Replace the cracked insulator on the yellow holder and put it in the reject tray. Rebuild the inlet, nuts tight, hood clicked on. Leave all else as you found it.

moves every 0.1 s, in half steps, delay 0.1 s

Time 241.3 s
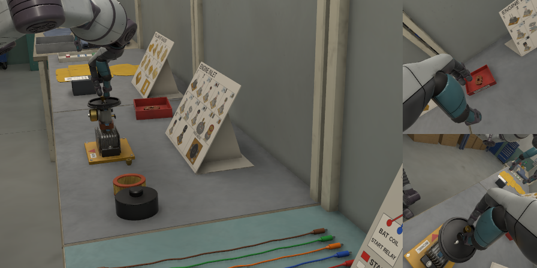C518 R414600688500600500433500575011t521536653i524580655m509554589e405520567 L389576784499600501403499475080t521492653i534392655m509392654e278575834

R499518504497408503500m500500501
R501510502496456501500t500503499i500496499
Rt500503499i500498499
hold
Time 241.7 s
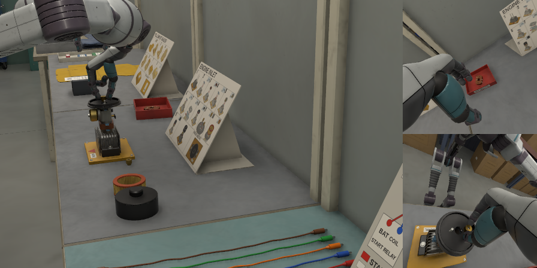C518 R414603689499600500402499522006t521540654i523576655m508554593e414527582 L389577785499600501403499475080t521492653i534392655m509392654e278575834

Rt501503499i501496499
R500500500500530500500t502511497i502488497m500500497e490492476
R500500500500578500500t502518495i503481494m500499496
R501500496500610500500t503523492i504477491e454470402
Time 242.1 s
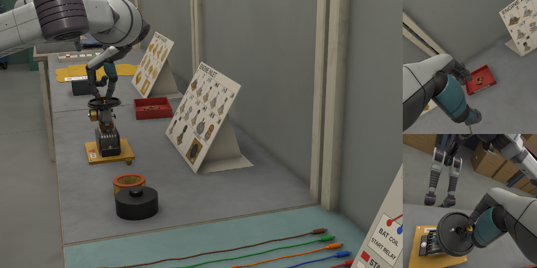C518 R414603689500600499404500529004t521540653i524575655m508554592e413526581 L389577785499600501403499475080t521492653i534392655m509392654e278575834

R500498494502618499500t503522493i503479492m500500496
R499498498504608499500t506517495i502482494m500500496
R499498498504590499500t510515496i502483495m500500496e441432449
R501498498504578499500t511513496i502486495m500500496
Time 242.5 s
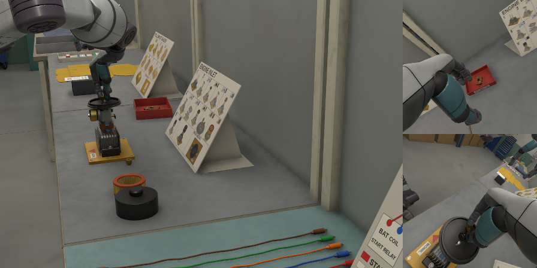C518 R414603689499600499453501588001t515542652i524574655m508554587e403518564 L389576785499600501403500475080t521492653i534392655m509392654e277575834

R501498498501566498500t511511497i501489496m500500496
R497498497501540498500t511507498i501492497m500500496
Rt510506499i501493498m500500496
Rt508511498i502489497m500501497
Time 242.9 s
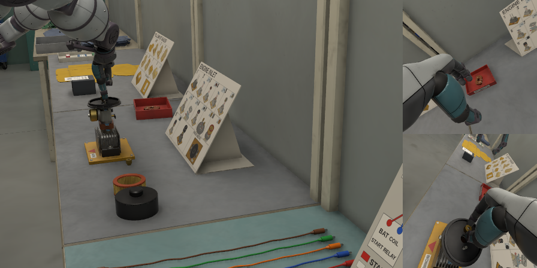C518 R414603689499600500495500600003t518542652i524575655m509554582e393501563 L389577785499600501403499475080t521492653i534392655m509392654e278575834

Rt506518495i503482494
R498500499500502500500t502514496i502485495m500501500
Rt500503499i501495499m500500501
R496498501500500500500t499498500i500501500m500499501
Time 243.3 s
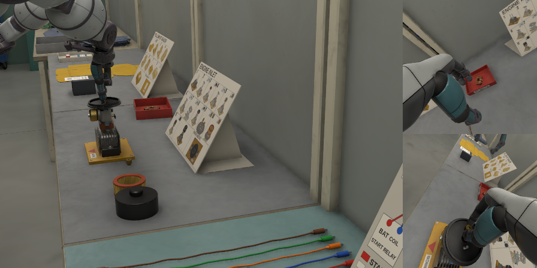C518 R414603689499600500497500600003t523542653i524576655m509555579e392500563 L389577785499600501403499475080t521492653i534392655m509392654e278575834

hold
Rt500499500i500501500
R499500498t500499500i500501500
Rt500497500i499503500
hold
